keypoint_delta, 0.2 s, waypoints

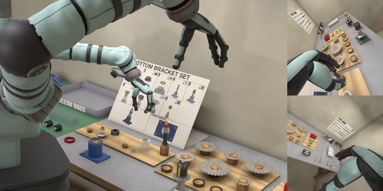R 125 270 942, 0 100 0, 91 0 41, 81, tips 13 -10 103, 18 89 104, 3 90 105. L 25 660 1646, -7 99 -15, -93 -1 37, 27, tips 13 -20 104, 20 -60 105, 5 -59 105. Base. Camera 858, 2 35 94, 100 -5 0

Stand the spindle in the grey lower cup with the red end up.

R500500499500500501500500501 L543504497512503514503502518t500499500i500501500m500500500 B500500500
